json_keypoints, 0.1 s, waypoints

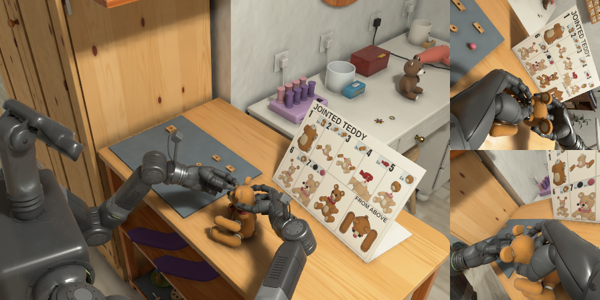R 543 21 148, -52 81 -27, 84 54 0, 34, tips 14 19 123, 14 91 124, 6 45 63, -10 43 56, -22 41 51. L 533 75 155, 51 -85 -14, -71 -51 49, 11, tips 15 -34 124, 24 -60 125, 6 -60 125, -10 -43 56, -22 -42 51. Base. Camera 27 -764 1028, 40 69 -61, 86 -51 -1
{"right": {"points": [604.8, -75.9, 180.9, 519.9, 6.9, 148.2, 565.3, 35.9, 148.0], "thumb": [14.2, 19.0, 123.4], "index": [14.2, 90.7, 123.6], "middle": [6.3, 45.1, 62.6], "ring": [-10.3, 42.9, 55.8], "little": [-21.7, 41.4, 50.9]}, "left": {"points": [472.6, 176.7, 172.3, 522.5, 66.9, 162.5, 544.4, 82.5, 147.4], "thumb": [15.0, -34.2, 124.1], "index": [23.7, -60.2, 125.2], "middle": [6.0, -59.7, 125.2], "ring": [-10.1, -42.7, 55.6], "little": [-22.0, -42.2, 50.5]}, "base": [0.0, 0.0, 0.000]}

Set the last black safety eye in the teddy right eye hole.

{"right": {"points": [605.2, -75.4, 179.6, 526.6, 11.3, 146.7, 558.8, 31.9, 146.4], "thumb": [16.8, 57.0, 109.4], "index": [21.2, 33.5, 108.6], "middle": [6.3, 44.3, 63.2], "ring": [-10.5, 43.2, 55.6], "little": [-21.3, 41.4, 50.9]}, "left": {"points": [473.4, 177.7, 171.7, 521.5, 66.7, 163.6, 546.3, 84.2, 146.3], "thumb": [15.1, -32.3, 124.2], "index": [23.7, -61.9, 125.1], "middle": [6.1, -61.4, 125.2], "ring": [-10.1, -41.7, 57.6], "little": [-22.0, -41.2, 52.5]}, "base": [-0.2, -0.1, -0.001]}
